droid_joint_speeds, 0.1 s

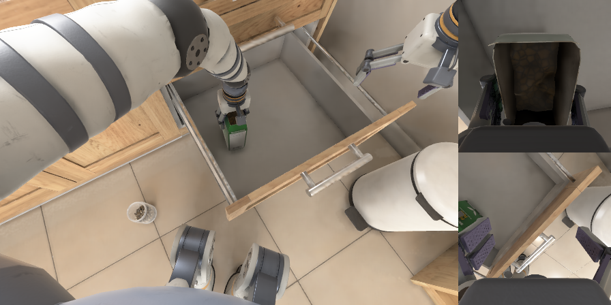R joints 162 5 3 84 -10 -35 10, 553 -235 557, 10 -1 -100, -8 -100 0, 120. L joints 119 -17 -6 50 1 -30 48, 520 101 316, 5 3 -100, 52 -86 0, 66. Torso joints 203. Camera 174 15 926, 35 10 -93, 27 -96 0

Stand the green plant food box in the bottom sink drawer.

[0.00, 0.00, 0.00, 0.00, 0.00, 0.00, 0.00, 0.00, 0.00, 0.00, 0.00, 0.00, 0.00, 0.00, 0.00, 0.53, 0.000]
